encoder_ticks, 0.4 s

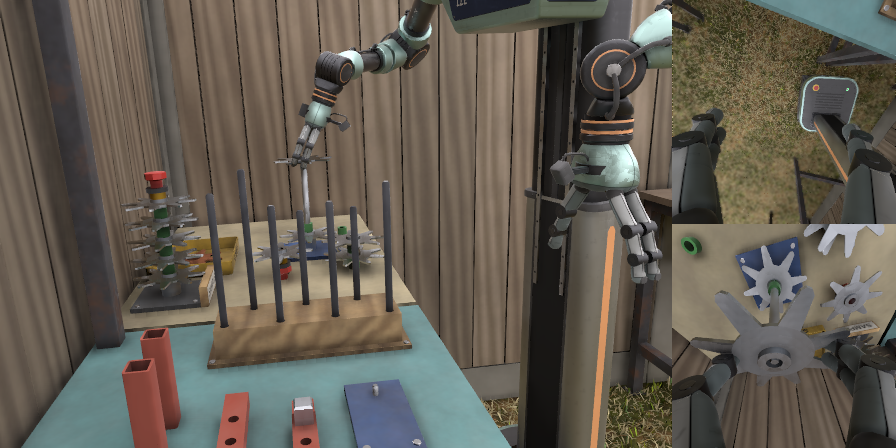R joints -30 58 128 28 -69 -29, 375 -395 247, 37 -13 -92, 42 91 4, 85, tips 0 -55 146, 12 45 147, -12 50 146. L joints -53 69 131 39 -62 134, 204 362 188, 0 0 -100, 0 -100 0, 126, tips 0 75 145, 12 -74 147, -12 -74 147. Torso joints 932. Base. Camera 755 866 422, -33 -91 -25, -93 36 -5
1706,2704,3504,2370,1258,1722,85,0,-55,146,12,45,147,-12,50,146,1439,2837,3543,2493,1341,3577,126,0,75,145,12,-74,147,-12,-74,147,932,0,0,2048

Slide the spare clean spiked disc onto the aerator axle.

1732,2490,3359,2288,1333,1477,70,0,-26,144,12,27,146,-12,24,144,1440,2836,3542,2493,1340,3575,126,0,75,145,12,-74,147,-12,-74,147,932,0,0,2048
